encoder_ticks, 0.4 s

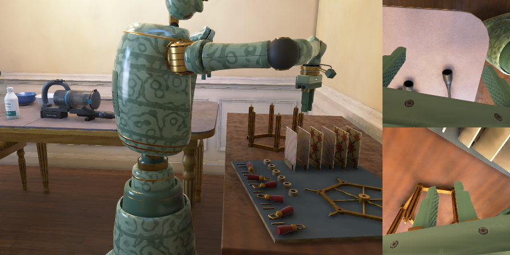R joints 106 48 -93 95 130 -111 141, 531 -261 192, -1 0 -100, -85 -53 0, 24. L joints 20 86 9 130 150 -135 62, 341 392 241, 1 -1 -100, -50 -87 0, 110. Torso joints 274. Base. Camera -174 -1359 435, 23 94 -25, 97 -24 1
3253,2590,990,3126,3532,786,3650,24,2281,3028,2147,3527,3753,510,2754,110,274,0,0,2048

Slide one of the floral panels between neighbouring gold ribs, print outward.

3263,2586,950,2927,3524,808,3795,24,2280,3027,2148,3528,3753,509,2755,110,274,0,0,2048
